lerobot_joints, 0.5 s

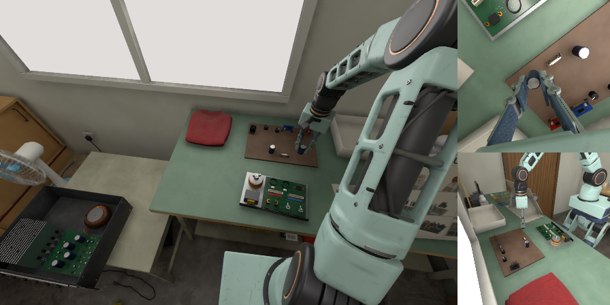R joints 20 37 12 100 -11 44 23, 531 -98 104, 1 0 -100, 43 90 0, 23. Torso joints 366. Base. Camera -4 143 697, 62 7 -78, 11 -99 0
{"j1.pos": 20.4, "j2.pos": 36.8, "j3.pos": 12.4, "j4.pos": 99.6, "j5.pos": -10.6, "j6.pos": 44.4, "j7.pos": 22.7, "grip.pos": 17, "t1.pos": 366.2, "forward.pos": 0.0, "left.pos": 0.0, "turn_left.pos": 0.0}

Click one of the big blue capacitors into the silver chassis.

{"j1.pos": 5.3, "j2.pos": 24.8, "j3.pos": 0.2, "j4.pos": 114.9, "j5.pos": -0.1, "j6.pos": 40.7, "j7.pos": 72.5, "grip.pos": 9, "t1.pos": 366.1, "forward.pos": 0.0, "left.pos": -0.2, "turn_left.pos": 0.0}
